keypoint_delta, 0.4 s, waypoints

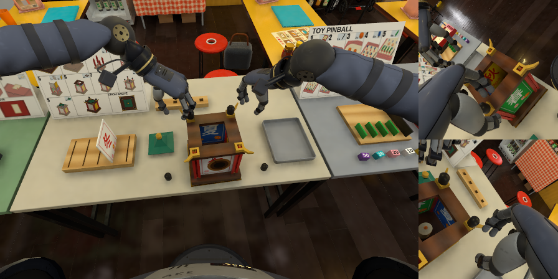R 118 423 402, 0 100 -1, -55 1 83, 37, tips 15 21 124, 24 73 125, 6 73 125, -10 40 66, -21 39 59. L -95 425 376, -1 100 -1, -98 0 20, 37, tips 15 -21 124, 24 -73 125, 7 -73 125, -10 -40 66, -22 -40 59. Base. Head 0 56. Camera 694, 0 83 56, 100 0 0

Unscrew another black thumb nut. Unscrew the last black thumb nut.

R453501532492501492508500511t500501500i500499500m500500500r500500500l500500500 L533501540507500513492500495t500500500i500499500r500500500l500500500 B500500500
